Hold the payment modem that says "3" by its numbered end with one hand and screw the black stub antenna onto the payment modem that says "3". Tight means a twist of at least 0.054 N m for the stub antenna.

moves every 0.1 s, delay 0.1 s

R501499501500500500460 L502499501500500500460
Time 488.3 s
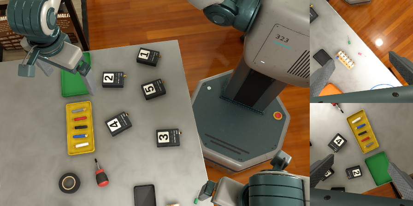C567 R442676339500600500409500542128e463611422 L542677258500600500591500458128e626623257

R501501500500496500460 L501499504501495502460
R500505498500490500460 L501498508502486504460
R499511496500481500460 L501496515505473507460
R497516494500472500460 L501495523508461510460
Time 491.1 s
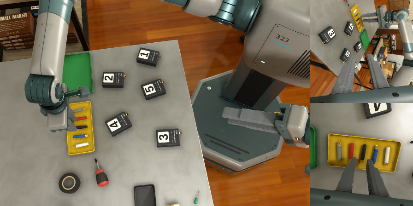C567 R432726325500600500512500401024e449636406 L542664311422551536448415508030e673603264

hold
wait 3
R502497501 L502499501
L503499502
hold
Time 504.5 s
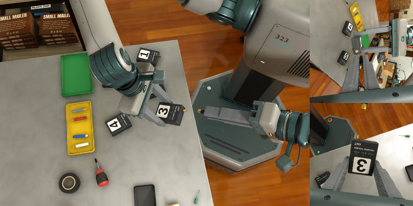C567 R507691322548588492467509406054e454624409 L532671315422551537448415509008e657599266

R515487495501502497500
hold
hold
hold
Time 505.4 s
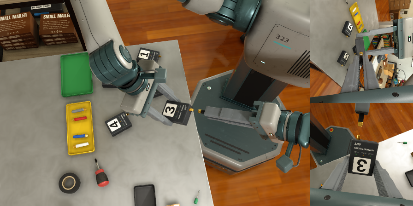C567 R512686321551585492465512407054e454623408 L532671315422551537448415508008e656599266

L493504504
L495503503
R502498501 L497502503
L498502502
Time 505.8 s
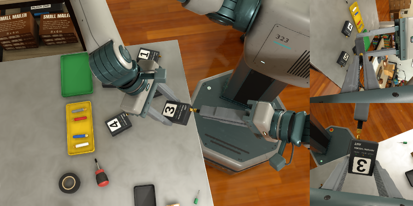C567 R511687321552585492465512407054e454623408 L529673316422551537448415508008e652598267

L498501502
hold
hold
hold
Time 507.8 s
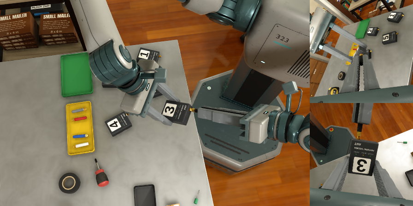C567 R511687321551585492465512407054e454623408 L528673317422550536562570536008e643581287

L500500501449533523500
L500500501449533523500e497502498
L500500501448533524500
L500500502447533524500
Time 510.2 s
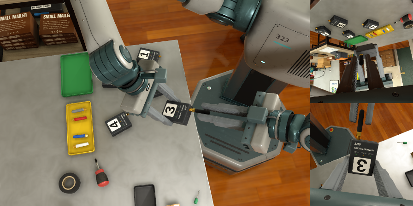C567 R511686321551585492465512407054e454622408 L528673317422551536472522407018e648587279

L501500501558463474500
L502500501558463474500
L502500501558463474500
L502500502557463474500
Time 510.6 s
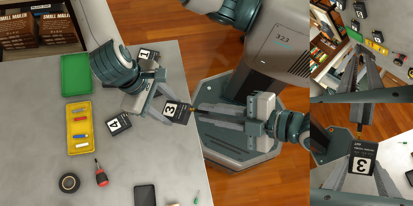C567 R511686321551585492465512407054e454622408 L528673316422551536524578442018e651595270

L502500502557463474500
L501499502557463475500
L502499501557463475500
L502499500557464475500
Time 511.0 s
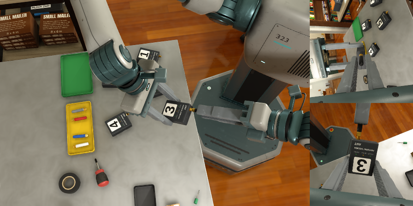C567 R511686321551585492465512407054e454622408 L528673317422551536559579517018e651597269

L502499500557464475500
L501499501557463474500
L501499501557463474500
L501499501557463474500
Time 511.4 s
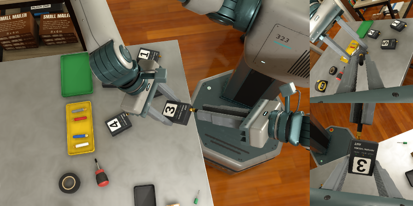C567 R511686321551585492465512407054e454622408 L528673317422551536554525581018e651598268

L501499501557463475500
L501499500557463475500
L502499500557463474500
L502499501557463474500
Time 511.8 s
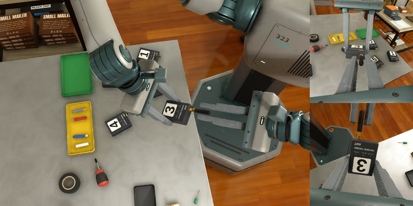C567 R511686321551585492465512407054e454622408 L528673317422551536511454588018e652599267

L501499501557463474500
L501499501557463474500
L501499500554465476500
L502499500538475483500
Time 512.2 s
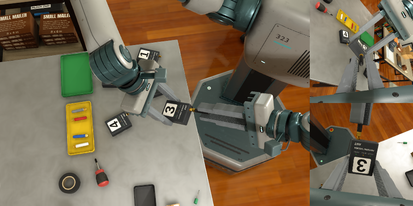C567 R511686321551585492465512407054e454622408 L528673317422551536461415534018e652599266

L502499500520487491500
hold
hold
hold
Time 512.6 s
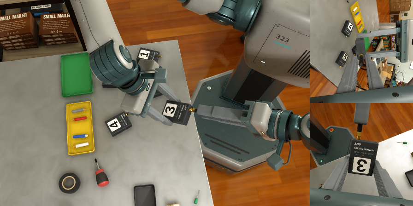C567 R511686321551585492465512407054e454622408 L528673317422551536447415505018e652600266

L501499501499501501481
L501499501495503502500
L501499501480513509500
L501499500462524517500
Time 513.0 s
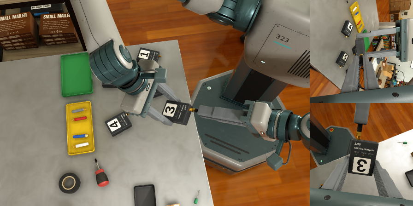C567 R511686321551585492465512407054e454622408 L528673317422551536450414513008e652599267

L501499500449533524500
L501499500444536526500
L501499500443537526500
L501499501443537526500
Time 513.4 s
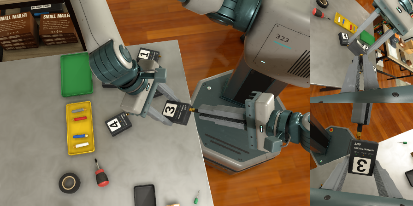C567 R511686321551585492465512407054e454622408 L528673317422551536492434574008e652599267

L501499501443537526500
L501500501443537526500
L502499501443537526500
L502499501443537526500
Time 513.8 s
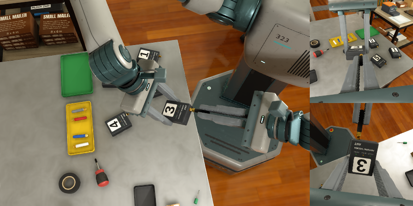C567 R511686321552585492465512407054e454623408 L528673317422551536541499591008e651598267

L501499501443537526500
L501500501443537526500
L501500500443537526500
L501500500442537526500
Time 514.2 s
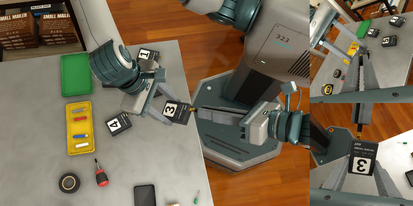C567 R511686321552585492465512407054e454623408 L528673317422550536562558553008e651598268

L502499500442537526500
L501499501442537526500
L501499501443537526500
L501499501443536526500
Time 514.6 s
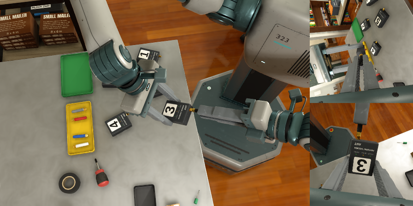C567 R511686321552585492465512407054e454623408 L528673317422550537540586467008e651597269

L501499500443536526500
L501499501442536526500e488472529
L501499501442537526500e487473530
L501499501442537526500e486475529
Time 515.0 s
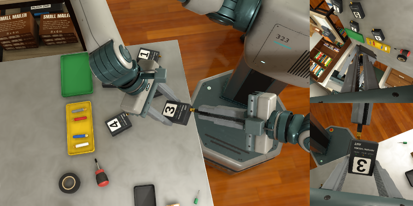C567 R511686321551585492465512407054e454622408 L528673317422550537496555416008e649592274

L501499500442537526500e487479526
L501500500445534525500e488483522
L502500500461524518500
L501500501479513510500
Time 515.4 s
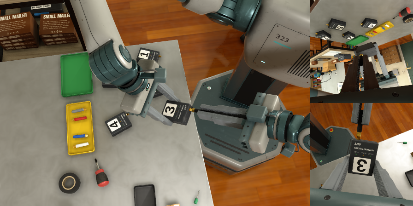C567 R511686321551585492465512407054e454622408 L528673317422550537449482416008e645583284

L501499500
L501499500
hold
hold
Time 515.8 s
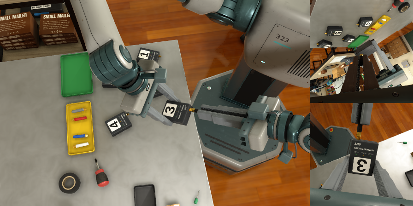C567 R511686321551585492465512407054e454622408 L528673317422550537446475420008e644583284

L501499501501499500510
L501499501504496498500
L501500501520487491500e501505494
L501500501537476483500
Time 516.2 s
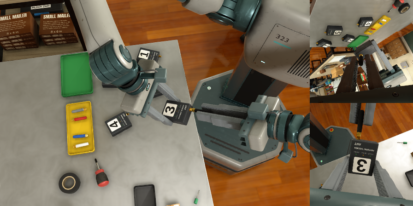C567 R511686321551585492465512407054e454622408 L528673317422551536449482416018e645583284

L501500501551467477500e507517479
L501500501556464474500e510521473
L502499501557463474500
L502499501558463474500
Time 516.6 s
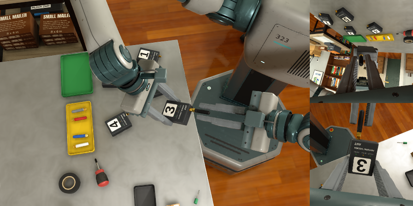C567 R511686321551585492465512407054e454622408 L528673317422551536490547412018e648589277

L502499501558463474500
L502500501558463474500
L502500501557463474500
L502500502557463474500
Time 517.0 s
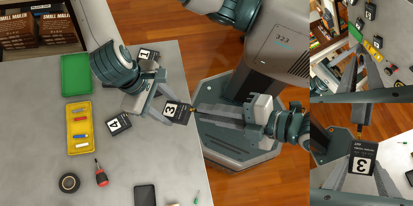C567 R511686321551585492465512407054e454623408 L528673316422551536535584458018e650595270

L501499502558463474500
L501499501558463474500
L502499500558463474500
L502499501557463475500
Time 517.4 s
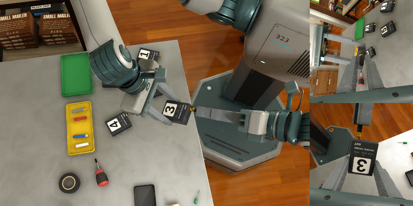C567 R511686321551585492465512407054e454623408 L528673317422551536563563545018e651598268

L501499501557463475500
L501499501557463474500
L501499501557463474500
L502499501557463474500
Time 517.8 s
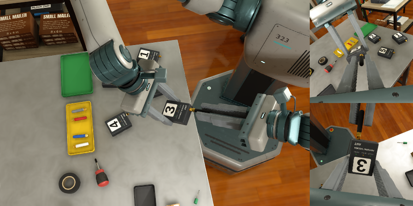C567 R511686321551585492465512407054e454623408 L528673317422551536541497591018e651599267

L502499501557463474500
L501499501557463474500
L501499500557463474500
L501499500557463475500
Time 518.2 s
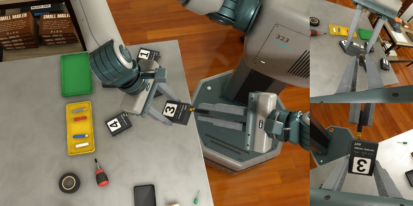C567 R511686321551585492465512407054e454623408 L528673317422551536497439579018e651599267

L502499500557463475500
L502499501554465476500
L502499501538475482500
L501499501520487490500
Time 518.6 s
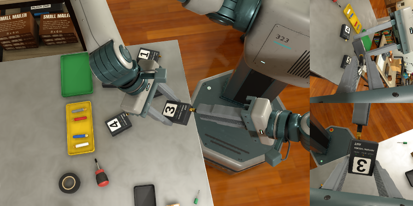C567 R511686321551585492465512407054e454622408 L528673317422550536450414511018e652600266

hold
hold
hold
L502500500499501501481
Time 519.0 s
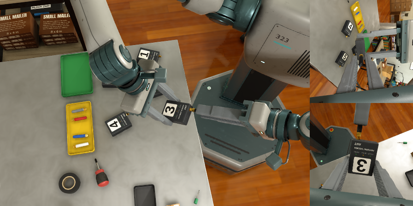C567 R511686321551585492465512407054e454623408 L528673317422551536447415504018e651599267

L502500500495503503500
L502500500480513510500
L501500500462524517500
L501499500449533523500
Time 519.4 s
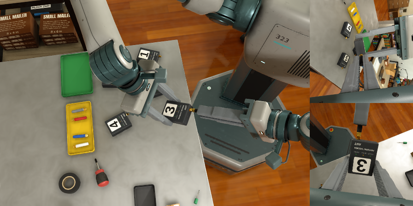C567 R511686321551585492465512407054e454622408 L528674317422550536457414527008e651600266

L501499500444536525500
L502499500443537526500
L502500500443536526500
L502500500443536526500
